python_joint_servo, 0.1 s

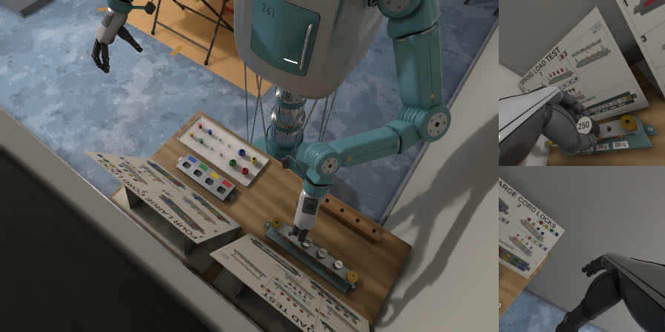R joints 71 87 -80 131 -132 63 -115, 398 -368 341, 0 0 -100, 99 -17 0, 96, tips 15 -12 123, 21 106 124, 4 106 125. L joints 12 40 -30 107 7 -75 62, 442 314 157, -1 0 -100, -90 -43 1, 29, tips 15 -23 124, 24 -66 126, 7 -67 125. Torso joints 469. Base. Camera 716 365 974, -36 -30 -88, -61 79 -1
right.servo_j([1.237, 1.511, -1.404, 2.291, -2.306, 1.103, -2.001])
right.gripper.move(0.096)
right.move_thumb(0.015, -0.012, 0.123)
right.move_index(0.021, 0.106, 0.124)
right.move_middle(0.004, 0.106, 0.125)
left.servo_j([0.214, 0.696, -0.527, 1.865, 0.131, -1.317, 1.090])
left.gripper.move(0.029)
left.move_thumb(0.015, -0.023, 0.124)
left.move_index(0.024, -0.066, 0.126)
left.move_middle(0.007, -0.067, 0.125)
torso.move(0.469)
base.move(0.000, 0.000, 0.000)

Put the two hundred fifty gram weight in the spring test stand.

right.servo_j([1.237, 1.513, -1.405, 2.292, -2.306, 1.102, -2.001])
left.servo_j([0.256, 0.645, -0.550, 1.804, 0.106, -1.308, 1.082])
left.gripper.move(0.014)
left.move_thumb(0.017, -0.040, 0.120)
left.move_index(0.023, -0.058, 0.123)
left.move_middle(0.006, -0.060, 0.122)
